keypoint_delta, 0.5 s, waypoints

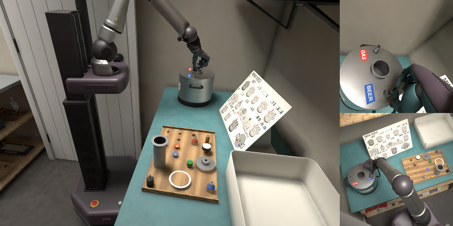R 181 378 1135, -1 100 0, 79 1 61, 0, tips 17 35 106, 19 55 108, 7 45 65, -10 41 58, -22 41 52. Base. Camera 1394, 2 51 86, 100 -4 0

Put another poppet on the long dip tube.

R500509500503500504496500498t500502498i500496498m500500500r500500500l501499501 B500500500
